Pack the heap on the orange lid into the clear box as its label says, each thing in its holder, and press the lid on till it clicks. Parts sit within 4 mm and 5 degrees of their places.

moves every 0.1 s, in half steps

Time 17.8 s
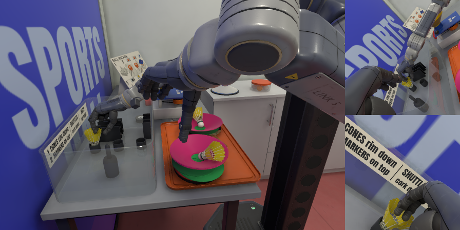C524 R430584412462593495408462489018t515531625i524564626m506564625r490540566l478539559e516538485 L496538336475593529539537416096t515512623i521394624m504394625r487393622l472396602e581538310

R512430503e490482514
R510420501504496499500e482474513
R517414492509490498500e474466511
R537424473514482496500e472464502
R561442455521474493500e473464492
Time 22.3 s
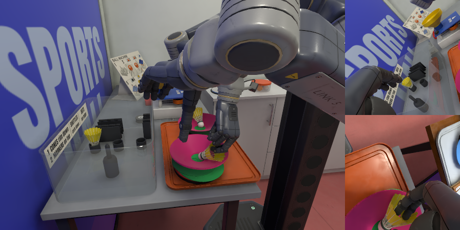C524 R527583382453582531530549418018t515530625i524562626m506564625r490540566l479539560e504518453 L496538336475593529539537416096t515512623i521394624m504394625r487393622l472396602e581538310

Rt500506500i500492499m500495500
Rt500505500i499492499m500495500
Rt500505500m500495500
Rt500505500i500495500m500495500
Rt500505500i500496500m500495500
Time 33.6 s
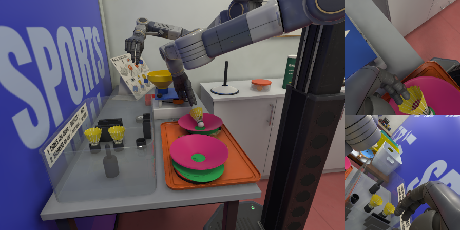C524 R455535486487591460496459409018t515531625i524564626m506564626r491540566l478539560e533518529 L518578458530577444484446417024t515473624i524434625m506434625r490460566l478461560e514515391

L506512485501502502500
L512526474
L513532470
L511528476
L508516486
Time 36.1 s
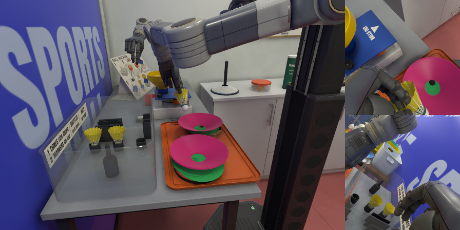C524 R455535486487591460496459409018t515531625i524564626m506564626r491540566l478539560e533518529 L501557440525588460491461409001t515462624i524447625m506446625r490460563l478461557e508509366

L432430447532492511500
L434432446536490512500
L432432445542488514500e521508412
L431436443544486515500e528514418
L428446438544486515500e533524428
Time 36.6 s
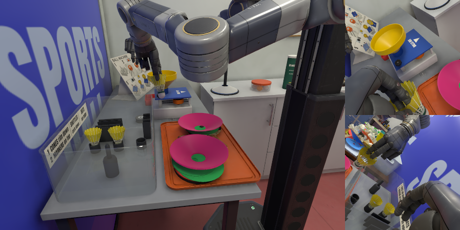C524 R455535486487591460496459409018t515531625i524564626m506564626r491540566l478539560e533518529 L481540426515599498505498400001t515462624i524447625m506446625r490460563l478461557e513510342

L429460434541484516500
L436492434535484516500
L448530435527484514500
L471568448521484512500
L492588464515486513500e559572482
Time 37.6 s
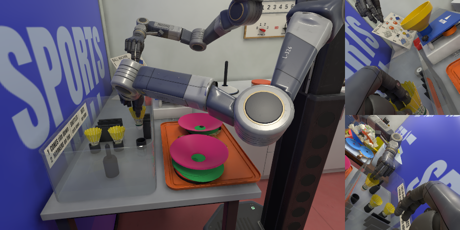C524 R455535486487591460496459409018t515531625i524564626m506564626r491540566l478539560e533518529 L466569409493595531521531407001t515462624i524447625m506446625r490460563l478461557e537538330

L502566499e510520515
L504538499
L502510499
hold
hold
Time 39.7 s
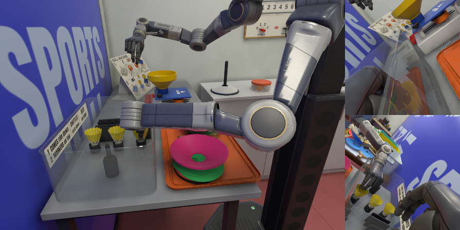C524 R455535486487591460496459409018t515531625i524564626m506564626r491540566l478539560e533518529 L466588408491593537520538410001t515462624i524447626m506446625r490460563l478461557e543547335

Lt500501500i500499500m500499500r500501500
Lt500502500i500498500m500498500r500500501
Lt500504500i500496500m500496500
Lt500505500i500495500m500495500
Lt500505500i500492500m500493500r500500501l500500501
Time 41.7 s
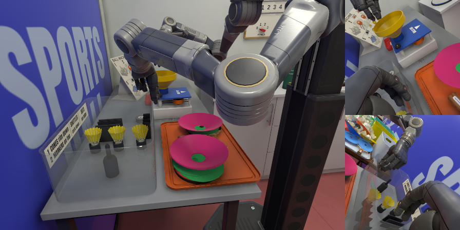C524 R481538481481593467479464409018t515531625i524564626m506564626r491540566l478539560e561533531 L484555409515599501509499400018t515470624i524437625m506437625r490460566l479461560e528525327

L565528529450510486500
L552546529448502491500
L544554527447492497500
L540558526447484504500
L537558523450478507500
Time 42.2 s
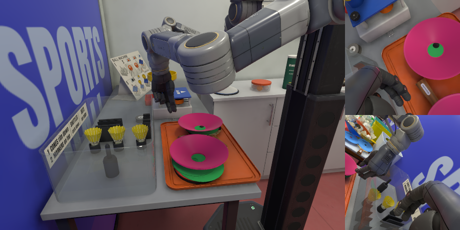C524 R481538481482593467479464409018t515531625i524564626m506564626r491540566l478539560e561533531 L497569415522586454514450414018t515470624i524437625m506437625r490460566l479461560e515516342

L537562515456472508500e477492566
L536566504460472509500
L533564487476480505500
L526556474491492502500
L517534478
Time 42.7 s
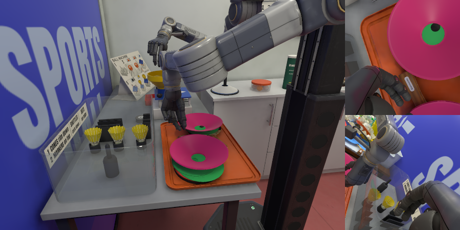C524 R481538481481593467479464409018t515531625i524564626m506564626r491540566l478539560e561533531 L505585413528573438530432433018t515470624i524437625m506437625r490460566l479461560e513518352

L509510490
hold
hold
hold
hold
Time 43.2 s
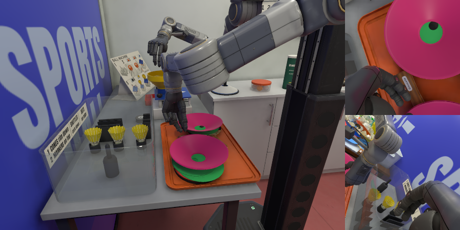C524 R481538481481593467479464409018t515531625i524564626m506564626r491540566l478539560e561533531 L506585413527573438530432433018t515470624i524437625m506437625r490460566l479461560e513519351

Rt500493500i500506500m500507500 L505516483506500502500t500508500i500493500m500492500
Rt500485500i500515500m500515500 L509530467512500501500i500492500
Rt500478500i500522500m500522500 L514534466e520514458
Rt500475500i500525500m500525500 L514530473
Rt500475500i500523500m500524500 L510516486m500499500
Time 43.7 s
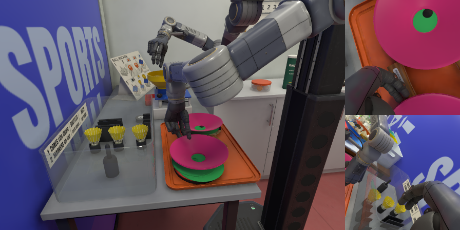C524 R481538481481593467479464409073t515504625i524591626m506591626r491540566l478539560e561533531 L508593406527577442530436429033t515477624i524429625m506429625r490460566l479461560e517522343

L505504497
Ri500506499m500507499
hold
Rt500499500 Lt500496500i500504500m500504500
Ri500503499 Lt500495500i500505500m500505500
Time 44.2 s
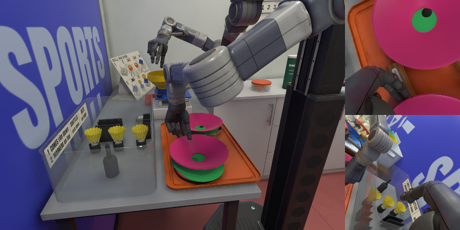C524 R481538481481593467479464409094t515491624i524598627m506602625r491540566l478539560e561533531 L508593406527577442530436429030t515475624i524431625m506431625r490460566l479461560e518523343

Li500505500m500505500
R502498499 Lt500496500i500505500m500505500
Lt500497500i500505500m500505500
Lt500496500i500506500m500505500
Lt500496500i500506500m500505500
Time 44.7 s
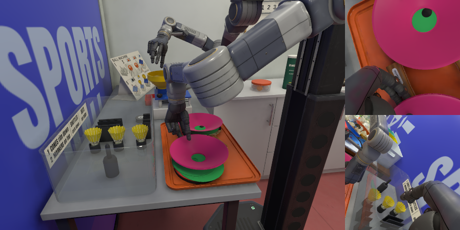C524 R481538481481593467479464409094t515491624i523599626m506602625r491540566l478539560e561533531 L508593406527577442530436429015t515469624i524439626m506439626r490460566l479461560e518523343

Lt500496500i500506500m500505500
Lt500496500i500506500m500506500
Lt500496500i500506500m500506500
Lt500496500i500506500m500506500
Lt500498500
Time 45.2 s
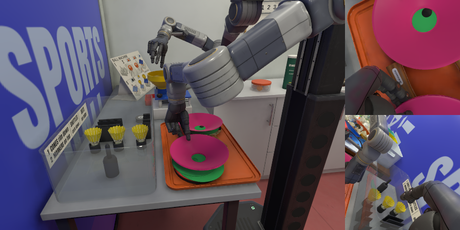C524 R481538481481593467479464409094t515491624i523599626m506602625r491540566l478539560e561533531 L508593406527577442530436429004t515465625i525447627m507447626r490460566l479461560e518523343

R503496490499502498500 L503494497t500496498i499503498m500502498l500500499
R500488456490508483500 L501462496t501491497i498504498m499502498r500500498l500500498
R497482422483514466500e470494498 L501428498502498501500t501487495i498504497m499504497r500500497l500500497
R495480415479518459500e466494496 L501414498504498499500t501489497r500500497
R497482424477520458500e471498494 L498412493507496496500t501489497i499505498m500505498r500500497l501499497
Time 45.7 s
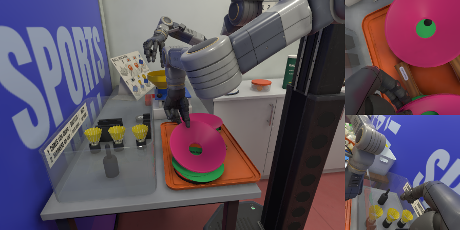C524 R481534465501590456459460418094t515491624i523599626m506602625r491540566l478539560e555532530 L508578406528578444531438428001t515464624i524448625m506448625r490460563l479461557e516518340

R498484433477520458500e475502493 L490410485518486488500m500504498r500500497
R497484437477520456500e478506490 L480410476533478480500r500500497l501499498
R497486437475520455500e481508488 L470420466540472478500r500500497l500500498
R497488439475520455500 L464432458540470476500l500500498
R498490443477520456500 L463444456542470477500r500499498l500500498
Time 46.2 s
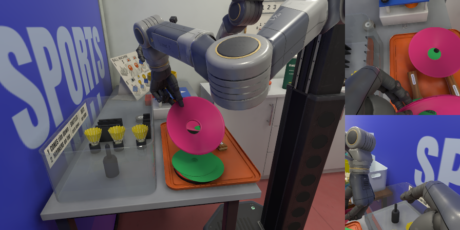C524 R480530447526571435429468437094t515491624i523599626m506602625r491540566l478539560e549533528 L501556399552583481539457419001t515464624i524448625m506448625r490460558l479460553e524517325

R499490446477520456500 L462450458542468477500r500499498l500499498
R499490446477518458500 L464452458540468476500
R499490444477518458500e489510487 L464454458540468478500m500504499r499499499l500499499
R498490443477518456500e490506491 L462456458541466481500
R499492439478518454500 L463458456541466481500r499498499
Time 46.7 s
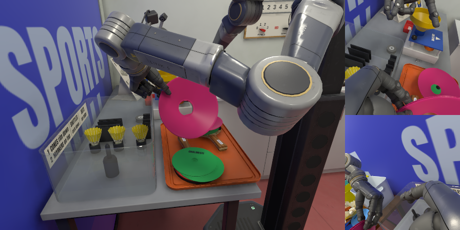C524 R479527431538541417411491455094t515491624i523599626m506602625r491540566l478539560e547536524 L490543390565569532559480422001t515464624i524448625m507447625r490458556l478458551e536525318

R498490435478518454500 L461462454540464482500
R497488430477520456500 L459464453540464482500m499504498e529520492
R496488420479520457500 L456464452540464484500
R495486417480516461500e459492484 L450464450539464486500t501489496
R498490448488510476500e469492491 L443468444541466487500
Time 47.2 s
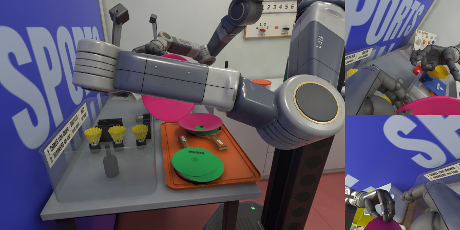C524 R478522410534509406407521469094t515491624i523599626m506602625r491540566l478539560e540537519 L476531377555538575581497442001t515463624i524448625m506447625r490457556l478458551e544531316

Re488498497 L436472440541466487500
R501498502 L428474438539468488500
L429476442532472490500
L456486466518484495500
L488494490
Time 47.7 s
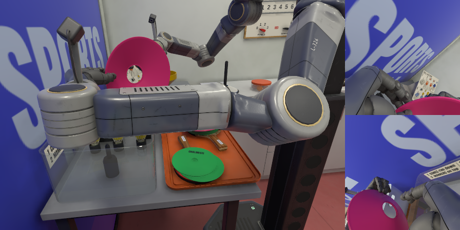C524 R478522409533508406407522470094t515491624i523599626m506602625r491540566l478539560e539537519 L459525364537511592592504462001t515463624i524448625m506447625r490457556l478458551e540532319

hold
hold
L503500503
hold
hold
R501500502
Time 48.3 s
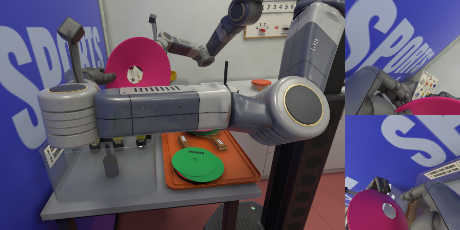C524 R478522410533509406407522470094t515491624i523599626m506602625r491540566l478539560e539537519 L460525364538511592592504462001t515463624i524448625m506447625r490457556l478458551e540532319

hold
hold
hold
R512504479498502499500
R521508456
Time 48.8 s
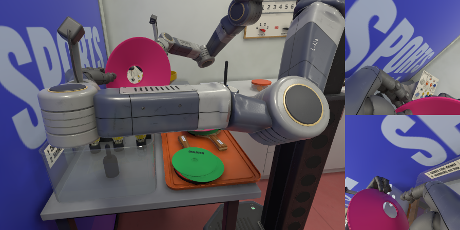C524 R479523407532508406407522470094t515491624i523599626m506602625r491540566l478539560e539538518 L460525364538511592592504462001t515463624i524448625m506447625r490457556l478458551e540532319

R525508449499502502500e480496490
R525508449499504502500e477492491
R522506452498504499500
R518504459
R516504465500502500500
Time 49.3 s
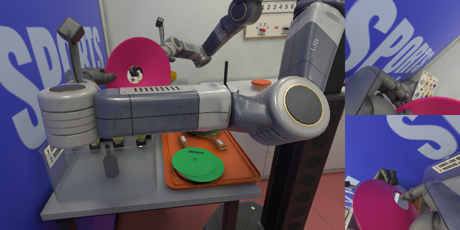C524 R484525393530507405406522472094t515491624i523599626m506602625r491540566l478539560e533537515 L460525364538511592592504462001t515463624i524448625m506447625r490457556l478458551e540532319

R515502469
R513500468
R512500472
R507500483
Lm500505498
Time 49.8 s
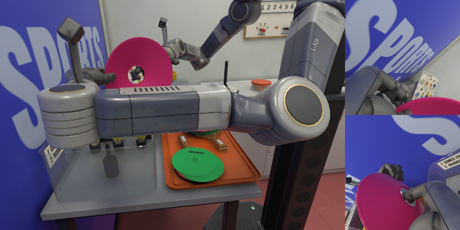C524 R486526386529507405406522473094t515491624i523599626m506602625r491540566l478539560e530539510 L460525364538511592592504462001t515463624i524448625m506447625r490457556l478458551e540532319

hold
hold
hold
Rt500504500i500501499m500495500
Rt500505500i500500499
Rt500505500i500501499m500494500
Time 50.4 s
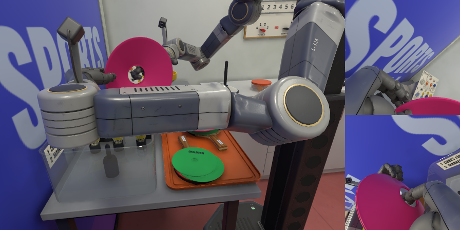C524 R486526387529507405406522473087t515495624i523596627m506598625r491540566l478539560e530539510 L460525364538511592592504462001t515463624i524448625m506447625r490457556l478458551e540532319

Rt500505500i501503498m500495500
Rt500505500m500495500
Rt500500501i501508498m500495500
Rt500499500i500508498m500495500
Rm500495500
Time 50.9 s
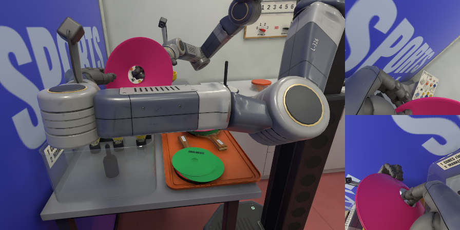C524 R486526387529507405406522473084t515497625i524601626m506590625r491540566l478539560e530539510 L460525364538511592592504462001t515463624i524448625m506447625r490457556l478458551e540532319

Rt500499500m500495500
Rm500495500
Rm500495500
Rt500504500i500499500m500499500
Rt501509501i500497501m500498500r500501498l500500498 Lt502490497
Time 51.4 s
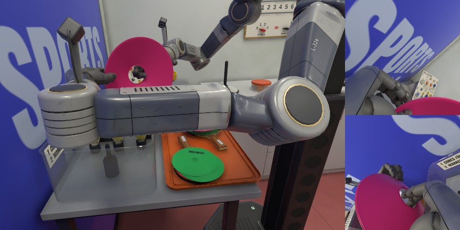C524 R486526387529507405406521473082t515497624i524602625m506586625r491540566l478539559e530539510 L460525364538511592592504462001t515463624i524448625m506447625r490457556l478458551e540532319

Rt501513501i500495501m500496499r500500497l501500497
Rm500495499
Ri500496501m500493499r500500497l501501497 Lm500506497
Rt500510501r500500497
R501500502m499492499l500500498 Lm499506497
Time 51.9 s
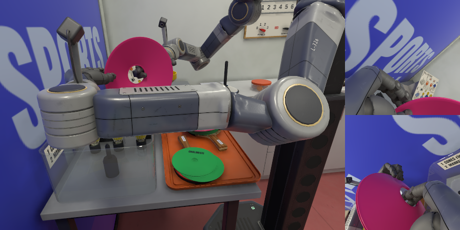C524 R487526387529507405406521473077t515500625i523597627m507585625r491540561l479540555e530539510 L460525364538511592592504462001t515463624i524448625m507447625r490457556l478458551e540532319

Ri500499500r499500497l500500498
Rt501508501m500495500r500500498
Rt501503500m500498500r500500501l500501500
Rt500499500i500502500m500501500l500500501
Rt500498500i500503500m500502500
